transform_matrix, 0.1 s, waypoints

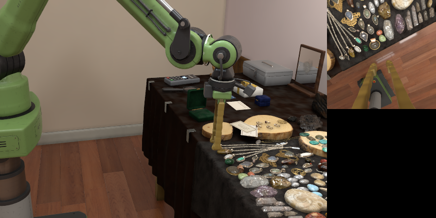R 658 -453 866, -1 1 -100, -28 -96 -1, 29. Camera 273 -1256 1311, 25 89 -37, 96 -27 2
matrix: 0.959 -0.282 -0.009 0.658 -0.282 -0.960 0.008 -0.453 -0.010 -0.005 -1.000 0.866; gripper: 0.029

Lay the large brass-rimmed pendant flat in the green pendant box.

matrix: 0.958 -0.287 -0.001 0.725 -0.287 -0.958 0.007 -0.456 -0.003 -0.007 -1.000 0.826
